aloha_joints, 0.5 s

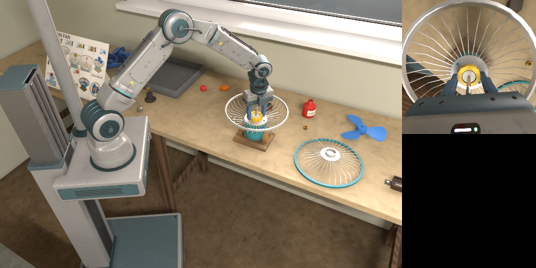R joints -32 47 -20 86 19 51 -99, 610 198 902, -1 1 -100, 96 27 -1, 53. Torso joints 535. Base. Camera 369 -856 1753, 1 75 -66, 100 -5 -5
[-0.562, 0.818, -0.341, 1.494, 0.331, 0.892, -1.730, 0.48, 0.535, 0.000, 0.000, 0.000]

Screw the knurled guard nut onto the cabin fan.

[-0.729, 0.887, -0.611, 1.483, 0.572, 0.964, -0.746, 0.39, 0.534, 0.000, 0.000, 0.000]
